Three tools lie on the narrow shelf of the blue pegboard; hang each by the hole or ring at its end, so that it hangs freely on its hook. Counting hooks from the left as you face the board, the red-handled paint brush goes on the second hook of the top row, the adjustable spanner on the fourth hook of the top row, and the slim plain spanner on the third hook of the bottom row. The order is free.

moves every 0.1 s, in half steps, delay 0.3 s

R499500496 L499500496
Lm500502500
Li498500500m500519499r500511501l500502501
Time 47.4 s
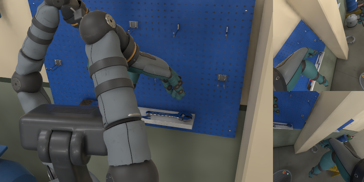C533 R502598392500600500588500547096t515488623i521606624m504606625r487607622l472604602e493594332 L475598443500600500412500453096t515512623i521394624m504394625r487393622l472396602e419605431

L498498497i496500500m500544485r500542494l502524507
Li495500500m501554462r502563467l506554496
Lm502539457r503549448l507560468
Li498500500m502516471r502521458l505536455
Ll501510466
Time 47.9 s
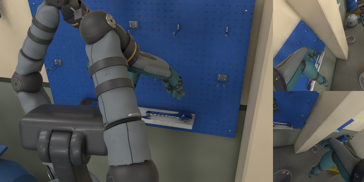C533 R502598392500600500588500547096t515488623i521606624m504606625r487607622l472604602e493594332 L475598443500600499412500453085t515512623i518395624m504430616r487425619l473413608e419605431

Lm500501494l500499485
Li500501500m500500495r500499495
L500506500502500496500t500494501i500506501r500499496l501499497
L499516508504500495500t500489501i500511501
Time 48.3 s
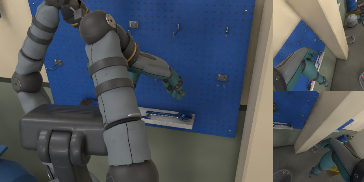C533 R502598392500600500588500547096t515488623i521606624m504606625r487607622l472604602e493594332 L475598443500600500412500453072t515512623i515395624m506456579r490461570l478462564e419604431

L497528520505498489500t500488501i500514501l500500499
L498540531507498483500t500487500i500514500
L499554540512498479500t500488500i500513500
L502568548514496475500t500487500i500512500
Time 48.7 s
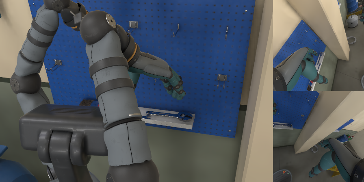C533 R502598392500600500588500547096t515488623i521606624m504606625r487607622l472604602e493594332 L475600445503600501412503453058t515504624i515404625m506456574r490460566l479461560e417606432

L505574551514496472500t500489500i500505500
L509578553514494472500t500496500i500504500
L513580552513492473500t500498500
L516580550511492477500t500501500
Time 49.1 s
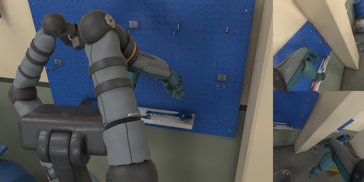C533 R502598392500600500588500547096t515488623i521606624m504606625r487607622l472604602e493594332 L476614456520597511416523452035t515488624i515421625m506456574r490460566l478461560e408622443

L520578548509490479500t500493499i500508499m500500499r500500499l501500499
L524578547509488481500t500498500i499500500m499500500r500500499l501500500e579644531
L527580547507486485500t500494500i500504500m500500499e568630505
L528580549503484488500t500502500i500496500m500500501r500500501e551616485
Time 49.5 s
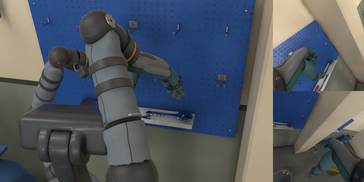C533 R502598392500600500588500547096t515488623i521606624m504606625r487607622l472604602e493594332 L480631469538590521425544450030t515485624i515424625m506456574r490460566l478461560e410651457

L531578547503482490500t500502500
L536576546503482493500i500497500
L540576545499482496500
L543574546496480498500
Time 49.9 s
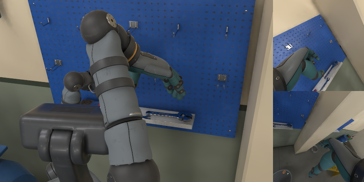C533 R502598392500600500588500547096t515488623i521606624m504606625r487607622l472604602e493593331 L487649480546584529437554445025t515481624i515425625m506456574r490460566l479461559e426681460

L547572545494480502500
L550570545492478506500
L554568545490478507500
L556566543487478509500
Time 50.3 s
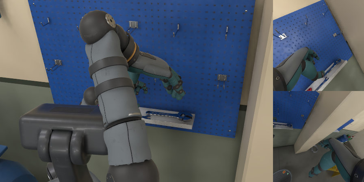C533 R502598392500600500588500547096t515488623i521606624m504606625r487607622l472604602e493593331 L495664490545583534446555437028t515483624i515423625m506456575r490460566l479461560e430696453

L558564542485476513500
L559562541483476515500
L559558541482476516500
L557552538481478518500
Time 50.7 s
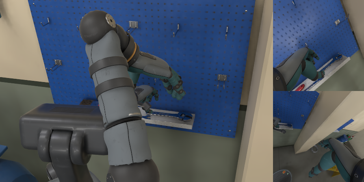C533 R502598392500600500588500547096t515488623i521606624m504606625r487607622l472604602e493593331 L508682502532589533455545422028t515483624i515423625m506456575r490460566l479461560e435698453

L551546532481480518500
L543538528485482516500
L532526521488486511500
L519516513491490509500
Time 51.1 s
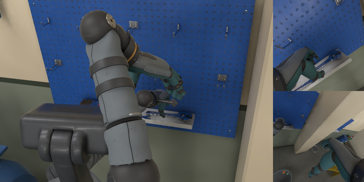C533 R502598392500600500588500547096t515488623i521606624m504606625r487607622l472604602e493593331 L519694510517595525464529412028t515483624i515423625m506456575r490460566l479461560e451694455

L509508506
L501502502498498501500
hold
hold
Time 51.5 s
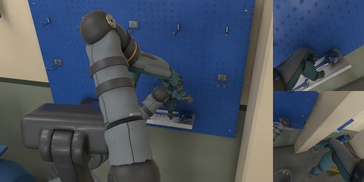C533 R502598392500600500588500547096t515488623i521606624m504606625r487607622l472604602e493593331 L527701515505599515471516406028t515483624i515423625m506456575r490460566l479461560e465688455

R499500496
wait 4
L496496495
L497496492
hold
hold
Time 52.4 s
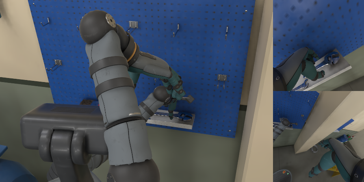C533 R502598392500600500588500547096t515488623i521606624m504606625r487607622l472604602e493593331 L527701516504599515472515405028t515483624i515423625m506456575r490460566l479461560e466688455

hold
L500508497498502501500
L502518499
L500520497
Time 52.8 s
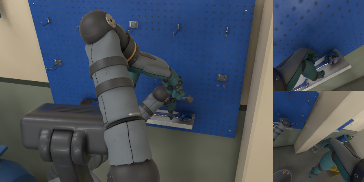C533 R502598392500600500588500547096t515488623i521606624m504606625r487607622l472604602e493593331 L527701515504599515472516405028t515483624i515423625m506456575r490460566l479461560e465688455

L500516497497500500500t500497500i500502500
L500512497488500504500i500501500
L502508499480500507500t500493500i500506500m500500498r500500498l500500498
L503502498482500506500t500496500i500504500m500500499r500500499l499500500
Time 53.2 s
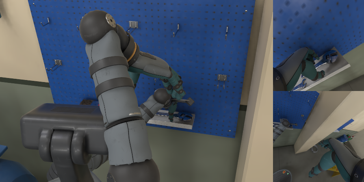C533 R502598392500600500588500547096t515488623i521606624m504606625r487607622l472604602e493593331 L528705515504599514471514405028t515483624i515423625m506456575r490460566l479461560e465689454

L505500494488500504500t500496500i500499500l500500501
L509502489t500497500m500500501r500500501
L516498488t500497500
L524498485t500499500i500503500
